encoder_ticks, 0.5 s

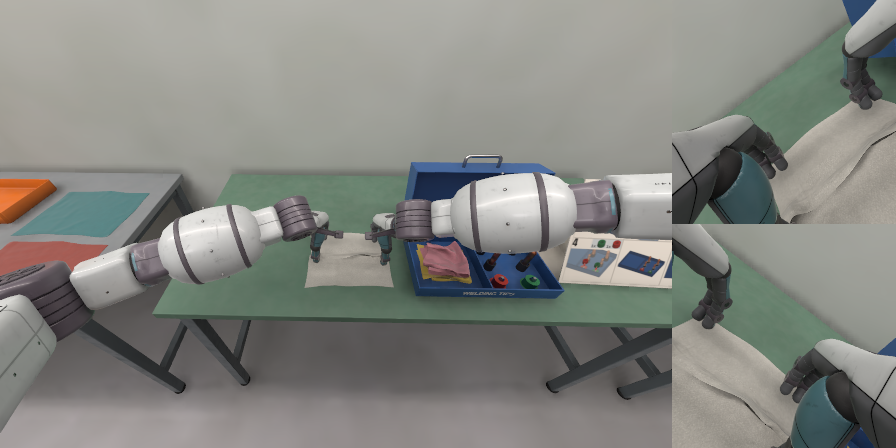R joints 112 45 -116 110 -142 54 -96, 715 -139 44, 0 0 -100, 99 10 0, 71, tips 22 12 153, 30 103 154, 6 103 155. L joints 80 38 -75 107 31 -72 63, 723 53 45, 1 0 -100, -99 14 -1, 71, tips 21 -12 153, 30 -104 154, 6 -103 155. Torso joints 480. Base. Head 0 44. Camera 198 0 646, 72 0 -69, 0 -100 0
3318,2559,723,3302,427,2657,958,71,22,12,153,30,103,154,6,103,155,2954,2481,1192,3269,2397,1231,2762,71,21,-12,153,30,-104,154,6,-103,155,480,0,0,2048,2048,2548

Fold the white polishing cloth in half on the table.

3311,2555,723,3302,419,2667,967,71,22,12,154,30,103,154,6,103,155,2948,2481,1190,3271,2390,1232,2765,71,21,-12,153,30,-104,154,6,-103,154,480,0,0,2048,2048,2548
